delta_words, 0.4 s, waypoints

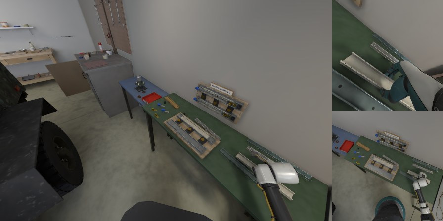R 547 679 260, 0 100 0, 79 0 61, 36, tips 15 22 124, 23 73 125, 6 73 125, -10 40 61, -21 40 55. Base. Camera 698, 0 64 77, 100 0 0

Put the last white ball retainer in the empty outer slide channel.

R up 60 cw 1 close 14t505542482i498477493m499477491r500501496l500501497 B500500500
